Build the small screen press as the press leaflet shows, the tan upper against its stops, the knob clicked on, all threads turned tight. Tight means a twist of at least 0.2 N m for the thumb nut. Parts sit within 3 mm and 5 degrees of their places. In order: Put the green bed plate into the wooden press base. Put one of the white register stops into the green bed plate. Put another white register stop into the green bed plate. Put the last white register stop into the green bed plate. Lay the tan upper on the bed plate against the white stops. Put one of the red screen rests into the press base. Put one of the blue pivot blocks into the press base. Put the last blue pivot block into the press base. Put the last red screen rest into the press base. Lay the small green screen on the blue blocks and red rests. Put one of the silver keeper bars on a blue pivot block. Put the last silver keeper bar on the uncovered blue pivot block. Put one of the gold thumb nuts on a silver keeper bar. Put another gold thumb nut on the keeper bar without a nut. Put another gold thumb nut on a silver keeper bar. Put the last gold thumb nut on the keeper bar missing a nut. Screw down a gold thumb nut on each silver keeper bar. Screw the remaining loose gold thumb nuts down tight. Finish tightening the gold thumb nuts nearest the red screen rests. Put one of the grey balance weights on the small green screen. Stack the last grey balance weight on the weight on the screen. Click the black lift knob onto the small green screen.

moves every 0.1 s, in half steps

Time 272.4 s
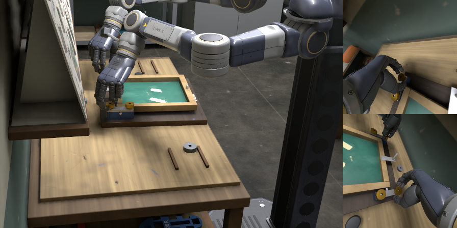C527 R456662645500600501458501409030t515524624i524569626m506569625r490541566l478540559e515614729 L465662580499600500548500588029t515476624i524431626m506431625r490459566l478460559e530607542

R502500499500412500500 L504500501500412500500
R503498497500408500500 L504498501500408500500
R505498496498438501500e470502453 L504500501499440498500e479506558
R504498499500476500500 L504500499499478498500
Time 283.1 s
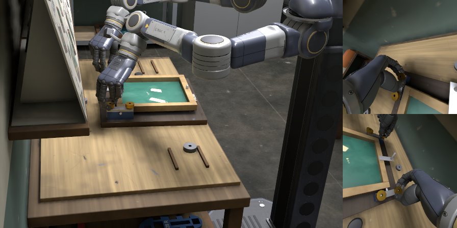C527 R456662645500600500445500417016t514531624i524563625m506561625r490540558l479540553e516613729 L465662580500600500561500579015t515469624i524439625m505438625r490459557l479459552e531608540

R503498497502560499500e498486501 L501498498500560500500i497515494m500514493r499499499l500499499
R503498497501576502500r500501499l500501499e494532487 L503498495502574499500
R503498495501588502500e485578463 L503498495502588499500
R501498498500596500500e475590434 L501498498500596500500r500498499
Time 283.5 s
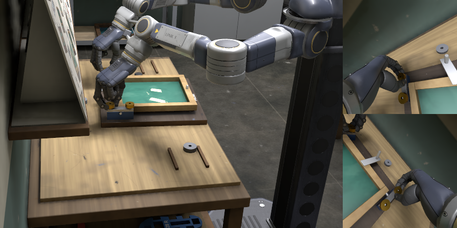C527 R456662645500600500410500457016t514531624i524563625m506561625r490541557l478541552e515619727 L465662580501600500593499536015t515470624i524439625m505439625r490458557l478458551e541607528

R501498498500570500500t507531487i498484494r500502499 L501498498501568502500
R499498498501530502500e487516470
L501496498501504502500
hold
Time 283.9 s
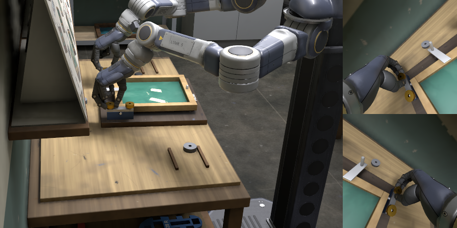C527 R456662645500600499401500487016t514531624i524562625m506561625r490543556l478541551e512626720 L466662580500600500600500506015t516470624i524439625m505439625r490457556l478458551e546608523

R501498498502502499500 L501498498500502500500
R501498498502526499500 L501498498500528500500e510490491
R501498498502558499500 L501498498499558498500
R501498498502574499500 L501498498500574500500
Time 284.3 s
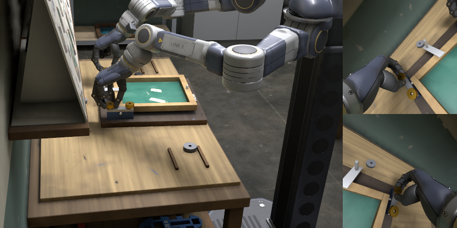C527 R456662645500600500400500508016t514531624i525562625m506561625r490543556l478541551e509626715 L466662580500600499599499485015t516469624i524439625m505439625r490457556l478458551e548607521

R501498498502578501500 L501498498502578499500t501470487m501513494e516526489
R499498498501578502500 L501498498502576499500
R500498500500578500500t509531487e474494424 L501498498501578502500
R500498500502582499500e476482424 L502498499501582502500
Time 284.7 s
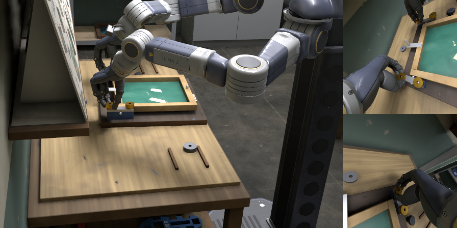C527 R456662645500600499422500562016t514531624i525562625m506561625r490543556l478541551e504626700 L466662580500600499574500433015t516469624i524438625m507438625r490457556l478458551e549614520

R501500498502586499500e470434432 L500498500500586500500t500471488
R500498500502566499500e475422455 L500496500502566499500e464520540
R500496500502530499500 L501496502502530499500
L502498501500508500500
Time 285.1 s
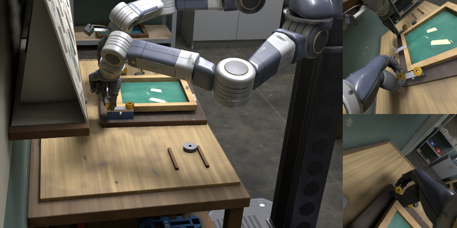C527 R456662645500600501456499590016t515531624i525562625m506561625r490543556l478541551e499616691 L466662580500600500537500407016t516469624i524438625m507438625r490457556l478458551e544618526

hold
Rt507529488m500488494 Lt500473490i497515495
Rt504515496i498492498m500494498e499494498 Lt500486496i499507498m499507497
Rt500499500i500501500m499500500e498484499 L500498500500498500500t501500500i500499500m500500501
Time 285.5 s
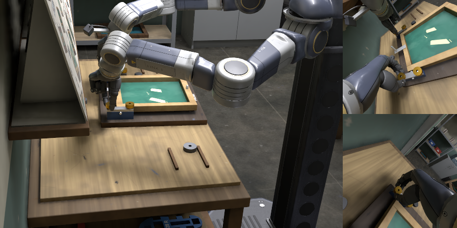C527 R456662645500600501457499590016t515531624i525563625m506562625r490543556l478541551e499615691 L466662580500600500537500407016t515469624i524438626m507438625r490457556l478458551e544618526

R500498500500494500500t500498500i500502500m499501500 L500498500500494500500t500501500i500498500m500498500
R500498500500486500500t500498500i500503500m500502500e501486510 L502498499500486500500t500502500i499497500m501497500
R501498502500464500500t501497500i500503500m500503500e503464532 L502498499500464500500t500503499i499497499m500496499
R502498501499438498500t501495500i500504500m501506500r500498502l500499501e507458554 L502500499500436500500t500505500i500495500m500495500r500502502l500501502
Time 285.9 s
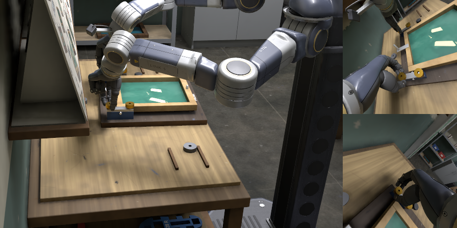C527 R455662644499600501444499583023t514528625i524566625m506565626r490543556l478541551e499610694 L465662580500600500550500413023t516472624i524434626m507434626r490457556l478458551e546617524

R504500501499422498500m501505499r500499504l501497503 L504500501500422500500t499503500i500496500r500503504l501502503
R502498501500420500500t500498500i499501500r500497505l500498505 L503496503500420500500m500498500r500502507l501502506
R501498504500420500500m500501500r500499506l500499503 L501496504500420500500l500500504e504476493
R501500502498420499500t500501500l500500502 L501500504502420499500r500501503l500500503
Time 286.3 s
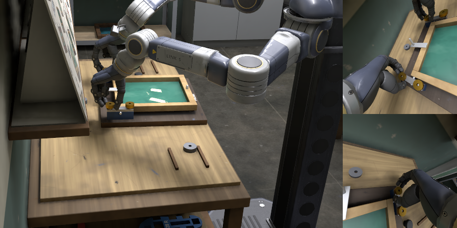C527 R456662645500600501407500537030t515524625i524569625m506570625r490540562l478539556e503607710 L465662580500600499590500456030t515475624i524431626m507431625r490459562l479460557e550612520

R501498502498420501500m500499500r500501503l501500502 L502500501502420499500i500501500r500500502l500500502
R502498501498420501500r500500502e538506566 L502498501500418500500r500500502
R502498501500418500500r500500502l500500502 L500498500498414501500r500500502
R502498499500414500500l500500502 L500498500500412500500r500500502l500500501
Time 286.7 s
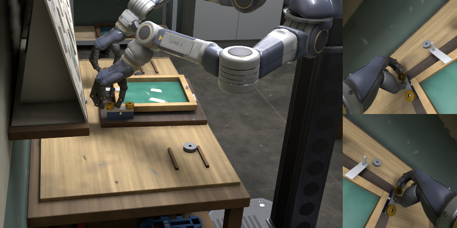C527 R456662645500600501403500476029t515525625i524568625m506569625r490540565l479539558e511608724 L465662580500600500599500517029t515475624i524431626m507431625r490460565l478460558e544608524

R500500500498416499500e527514536 L502498499500414500500e446494559
R500498500498420499500 L502500499500418500500l501501501
R501498502498422501500 L502498499500420500500
R500498500498422501500 L502500499499420498500e455504569
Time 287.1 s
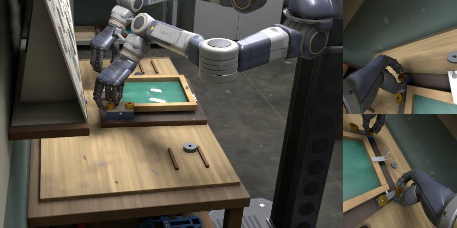C527 R456662645500600501435501424029t515525625i524568625m506569625r490541566l479539559e516612729 L465661580499600501570500571029t515475624i524432626m507431625r490460566l479461560e534609537

R500498500498422501500 L504500499499420498500
R502500499500414500500 L504500501499416498500e463506575
R504502499500406500500 L504502501499408498500
R503498497500426500500 L504500499500428500500
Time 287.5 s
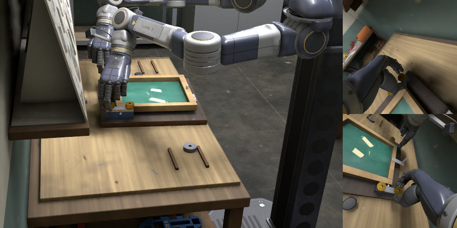C527 R456662645500600500494500400029t515525625i524568625m506569625r490541566l479539559e511618722 L465661580500600500512500599029t515475624i524432626m507431625r490460566l479461560e525610553

R503496497500466500500 L504500499500466500500
R504496499
hold
R502498499500500500500
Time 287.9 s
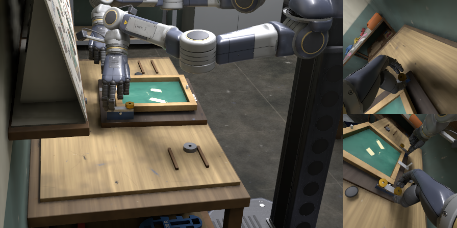C527 R456662645500600500509500400029t515525625i524568625m506569625r490541566l479539559e509619718 L466662580500600500497500600029t515475624i524432626m507431625r490460566l479461560e524611557

hold
Rt500506500i500495500m500496500 Lt500495500i500506500m500505500
R502500499 L502500499500502500500
R502500499501502502500t500506500i500495500m500496500 Li500506500m500505500
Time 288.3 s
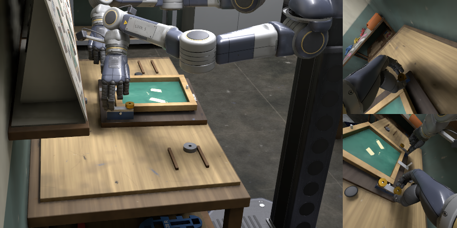C527 R455662645500600500510500400023t515528625i524565626m506566625r490541566l479539559e509619718 L465662580500600500498500600022t515473624i524436626m507434626r490460566l479461560e524611557

R504500499501504502500t500500499i500495500m500495500 L504500499500504500500t500501500i500506500m500506500
R504500499500506500500i500499499 L503500497500508500500i500504500m500506500
R502500499500514500500t500504499i500498499m499500500e502494508 L502500499500516500500t500492498i499504498m499503498r500500499
R502500499500528500500t502517496i499494498m500496498r500500499l500500499 L502500501500528500500t501479494i498507497m499506496r500500497l500500498e507492479
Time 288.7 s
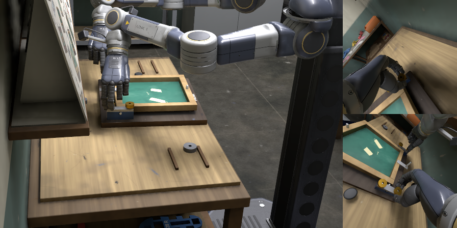C527 R456662644500600500504500400021t514527624i524563625m506563625r490541566l479539559e510618720 L465662580500600500505500600019t515474624i524439626m507439626r490460566l479461560e525611555

R502498499500548500500t503528491i498489497m499491496r500500497l501500497 L502500501500546500500t503468488i497513495m499511494
R502498499500562500500t505533487i497485495m500487494 L504498499500562500500t502473490i498513495m500511495r500500497l501500497
R501498498501568502500r500500497l501501497 L503498497500568500500i498514495m500512495r500500497e525492443
R499498498501564502500i497484494m500487494r500500497l501501498e513474523 L503498497500562500500t501472489i498516494m499514494r500500497l501499497
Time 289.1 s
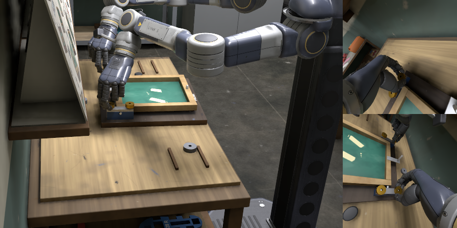C527 R456662645500600500462500408016t512531624i524562625m507562625r490540563l479539556e515616727 L465662580500600500546500589016t516470624i524439625m507438625r490460562l479461557e529609545

R499496498498538501500m499487494l500500498 L503498497500538500500t501471488r500500497
Rt508530488r500500497l500500498 Lr500500497l500500498
Lr500499497l500500498
Rt510531487r499501497l500501498
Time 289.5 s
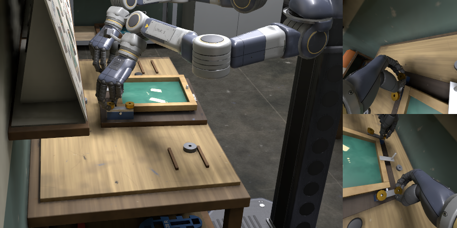C527 R456662645500600500447500415016t511531624i524562625m506562625r491540559l479540553e516614729 L465662580500600499560501580015t516469624i525439625m505438625r490460559l479460554e531608540

R499498498501508502500 L503498495502506499500
R499498498502538499500 L501498496502540499500r500499498l500499498
R499498498502564499500t511531487r500501498l500501499e496506495 L501498496500572500500
R499496498501558502500e497530488 L503498495500590500500e551498431
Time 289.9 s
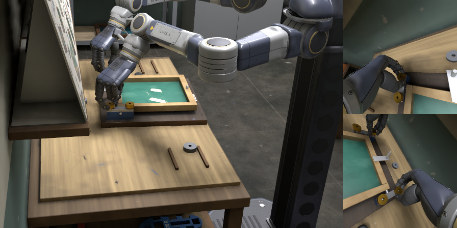C527 R456662645500600501428500431015t511531624i524561625m506562625r490541557l479541552e516614729 L465662580500600500581500559015t516470624i525440625m505438625r490459557l479459551e536608534

R498496499498532501500 L503498495500600500500r499499499l500499499
R498498499500510500500 L501498496501586502500e551510448
Rt513531487r500501499 L501498496502544501500
hold
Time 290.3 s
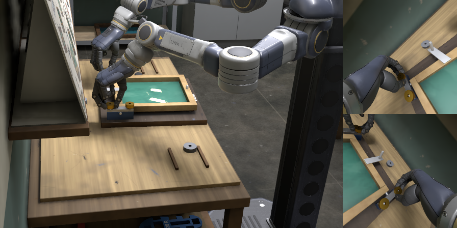C527 R456662645500600500419500442015t511531624i524561625m506561624r490542556l478541551e516616729 L466662580500600500600500506015t516469624i525440625m505438625r490458556l478458551e546609523

L501498496500500500500
hold
Rt513531487i497484494m499489495
hold
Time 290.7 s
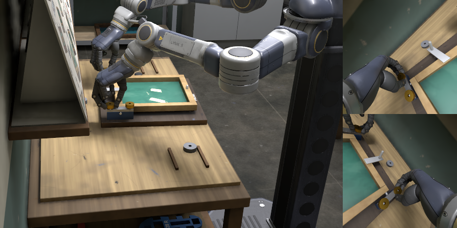C527 R456662645500600500419500441015t512531624i524561625m506560624r490543556l478541551e516616729 L466662580500600500600500506015t516470624i525440625m505438625r490458556l478458551e546609523

L501498496500520500500e507490494
Rt514532486m500490495 L501498496502552499500
L501498496502572499500e524510481
L501498496500576500500
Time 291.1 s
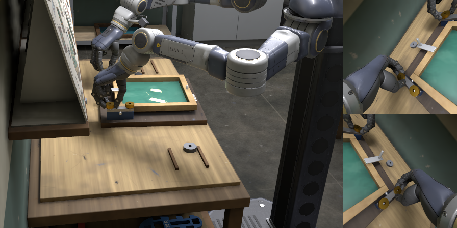C527 R455662645499600500419500441015t512531624i524562625m506560624r490543556l478541551e516616729 L466662580501600500594499466015t515469624i525440625m505438625r490458556l478458551e549609520

L501498496500576500500t500472489r500499500
L499498496502578499500
L499498498502582499500
L499498498502586501500e464520535
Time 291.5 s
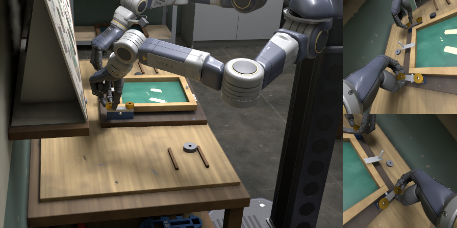C527 R455662645499600500419500441015t512531624i524562625m506560624r490543556l478541551e516616729 L466662580501600499558499419016t515470624i525440625m505438625r490457556l478458551e548616522

L499498498502572501500
L499498498501538502500
Rt515532486i496483494 L500498500500510500500
hold
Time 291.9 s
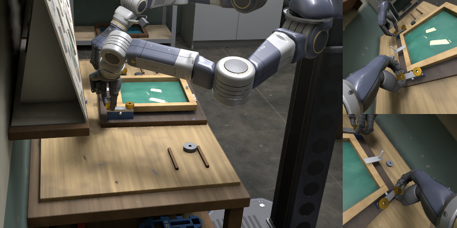C527 R455662645499600500419500441015t513531624i523562625m506560624r490543556l478541551e516616729 L466662580500600500537500407016t516470624i525440625m505438625r490457556l478458551e544617526

hold
R503498495t508519494i499490497m500495498 Lt499483495i498509497m500507497
R503498495500498500500t500502500i501499500m500499500 L499498498500498500500t500498500i500501500m500501500
R503498495500490500500t499499500i501501500m500501500 L499498498500490500500t500501500i500499500m500499500
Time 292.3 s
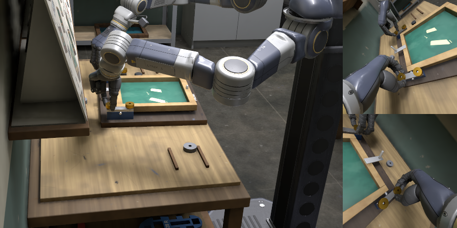C527 R455662645499600500420499440017t512529625i524562626m506560624r490543556l478541551e516616729 L466662580500600500538500408018t516472625i525439626m505438625r490457556l478458551e543617526

R503498495499482498500t500498500i500503500m500503500 L499498498500480500500t500502500i500497500m500497500
R503500497499460498500t501498500i500504500m500504500 L501500498500454500500t499503499i500497499m500496499
R504500499500440500500t502495499i500505499m500507500r500499502l500499502 L502500499500428500500t499504500i500494500m500495500r500501502l500501501e532480468
R502498501500434500500t503496500i500504500m500505501r500499504 L502498501501420502500t499503500i499494500r500502504l500501503
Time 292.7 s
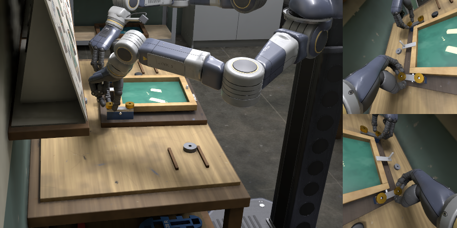C527 R455662644500600500445500417027t513525624i524567625m506566624r490542557l478541552e516619729 L465662580500600499572499430027t516475624i525433625m505433625r490458557l478459551e548615522

R502498501500434500500t502498500r500497504l500498505 L502498501501422502500t499501500m501498500r500501503l501502506
R502500499500436500500t501501500m500501501r500499506 L502498501502424499500i499499500m501499500r500501506
R502500499500436500500m500501500r500500504e475504464 L502498501502424499500l500500502e488476508
R502498499500436500500r500500504l501500502 L502498499500422500500r500501505l500500502
